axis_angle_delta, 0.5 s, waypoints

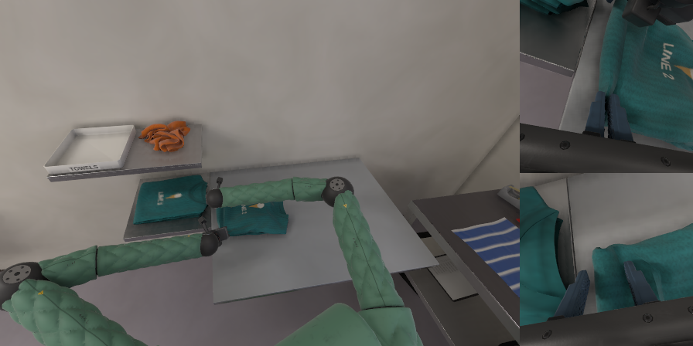R 879 231 32, 67 1 -74, 5 -100 3, 48. L 683 224 28, 73 -16 -67, 5 -96 28, 6. Base. Camera 33 123 966, 73 -9 -67, -10 -99 2

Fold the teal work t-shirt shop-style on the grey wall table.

right position: -3.5 -0.1 -0.1; rotation: 0.20 0.98 -0.03 5.5
left position: 0.0 0.0 -0.2; rotation: 0.74 0.67 0.07 0.4; gripper: 0.4
base: 0.0 0.0 0.0
